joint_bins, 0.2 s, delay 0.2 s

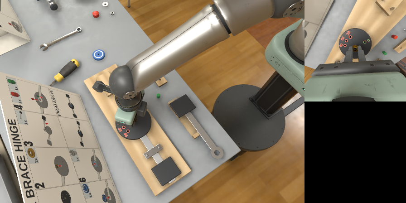R joints 7 53 -7 70 6 58 36, 676 -125 61, -1 0 -100, -78 -63 0, 15. Torso joints 518. Camera 790 146 791, -24 -35 -90, -83 56 1

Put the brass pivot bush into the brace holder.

128 129 128 128 128 127 128 0 128
